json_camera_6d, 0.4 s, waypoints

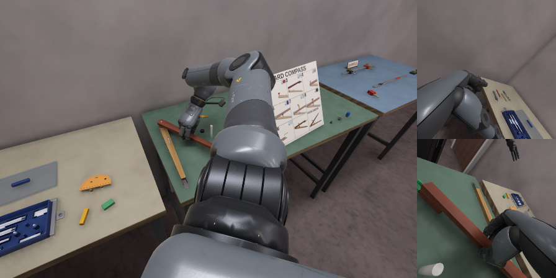R -82 -17 835, -15 67 72, -53 56 -64, 19, tips 17 30 123, 25 65 125, 6 65 124, -14 43 56. L -424 369 163, -30 -38 87, 94 -27 20, 96, tips 17 13 122, 29 -106 123, 6 -107 125, -18 -107 121. Base. Head -74 42. Camera 582, 0 -75 -66
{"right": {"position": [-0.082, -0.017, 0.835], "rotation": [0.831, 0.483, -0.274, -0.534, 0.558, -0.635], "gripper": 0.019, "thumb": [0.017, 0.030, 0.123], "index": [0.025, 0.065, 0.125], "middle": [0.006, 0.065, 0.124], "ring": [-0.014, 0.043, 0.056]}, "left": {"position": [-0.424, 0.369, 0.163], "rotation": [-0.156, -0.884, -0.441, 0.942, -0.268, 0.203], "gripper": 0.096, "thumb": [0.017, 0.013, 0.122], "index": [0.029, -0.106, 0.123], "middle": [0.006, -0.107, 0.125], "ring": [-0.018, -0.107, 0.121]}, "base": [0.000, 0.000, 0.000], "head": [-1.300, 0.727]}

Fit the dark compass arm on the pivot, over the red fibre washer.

{"right": {"position": [-0.081, -0.010, 0.840], "rotation": [0.832, 0.483, -0.273, -0.533, 0.559, -0.635], "gripper": 0.004, "thumb": [0.021, 0.065, 0.107], "index": [0.023, 0.045, 0.117], "middle": [0.006, 0.047, 0.116], "ring": [-0.013, 0.043, 0.057]}, "left": {"position": [-0.424, 0.369, 0.164], "rotation": [-0.157, -0.884, -0.441, 0.942, -0.268, 0.202], "gripper": 0.096, "thumb": [0.017, 0.013, 0.122], "index": [0.029, -0.106, 0.124], "middle": [0.006, -0.107, 0.125], "ring": [-0.018, -0.107, 0.121]}, "base": [0.000, 0.000, 0.000], "head": [-1.297, 0.727]}
